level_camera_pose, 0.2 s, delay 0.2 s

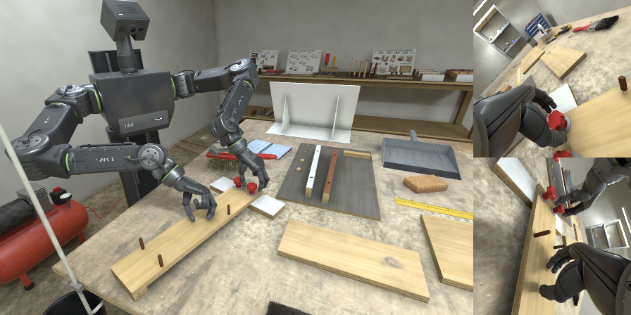R -109 431 513, 11 89 -44, 98 -2 22, 28, tips 12 19 104, 20 60 105, 6 60 105, -8 34 56, -18 33 50. L 37 415 634, 0 100 0, -89 0 45, 42, tips 12 -12 105, 20 -66 106, 5 -66 106, -8 -34 55, -18 -33 50. Base. Camera 476, -1 45 89, 100 3 0
R473608378511589456598498522028t500500500i500500500m500500500r500500500l500500500 L509604409500600500411500545042t500500500i500500500m500500500r500500500l500500500 B500500500

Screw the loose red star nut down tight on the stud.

R472609378510589456598500522030i502502502 L509604408500600501411500545029t500494500i500508500m500508500r500500499
